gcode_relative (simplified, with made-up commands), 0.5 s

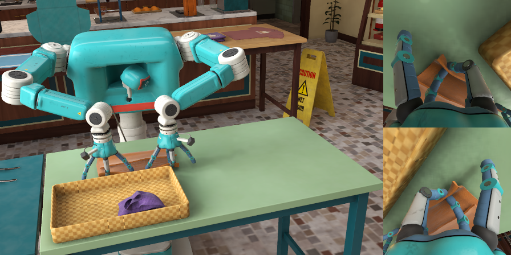R 473 -100 780, 1 1 -100, -100 -8 -2, 1, tips 0 -8 120, 78 0 121, 0 6 118, -81 0 120. L 459 117 778, 2 0 -100, 100 7 2, 1, tips 0 8 120, 81 0 120, 0 -6 118, -83 0 119. Base. Camera 1767 -10 1487, -91 14 -40, 17 98 -4

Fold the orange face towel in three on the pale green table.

T1 G91 G1 X-53.3 Y-5.0 Z52.0 A0.8 B-8.5 C0.0 S0.0
T2 G91 G1 X-53.4 Y-4.8 Z51.2 A0.8 B-8.5 C-0.1 S0.0
T2 M100 (index) -6.6 0.0 3.4
T2 M100 (middle) 0.0 0.8 -0.9
T2 M100 (ring) -2.6 0.0 -2.8
